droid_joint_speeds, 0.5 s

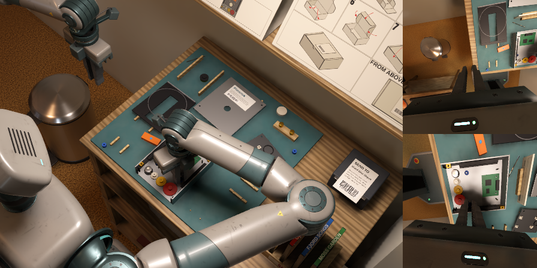R joints 89 29 -88 132 91 -91 28, 419 -83 53, -1 0 -100, 97 -25 -1, 11. L joints 101 54 -77 131 -71 102 -100, 437 249 186, 0 0 -100, 1 -100 0, 17. Torso joints 572. Base. Camera -27 -510 1331, 40 32 -86, 67 -74 3

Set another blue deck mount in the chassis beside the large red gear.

[-0.03, -0.01, -0.03, 0.00, -0.06, 0.01, 0.02, 1.00, 0.00, 0.00, 0.00, 0.00, 0.00, 0.00, 0.00, 0.87, 0.000, 0.000, 0.000, 0.000]
